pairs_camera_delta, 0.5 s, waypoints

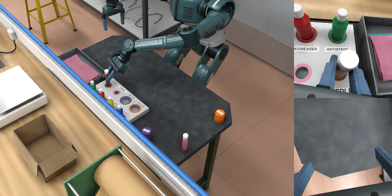R -187 -414 1903, 1 79 62, -76 41 -51, 110. L -206 -103 1715, -61 74 27, -47 -62 63, 21. Base. Camera 1212, -1 -71 -71

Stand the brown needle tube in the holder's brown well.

R: position x=+0 y=+0 z=+0 | L: position x=+0 y=+5 z=+5 grip=-2 | base forward=+0 left=+0 turn_left=+0.0
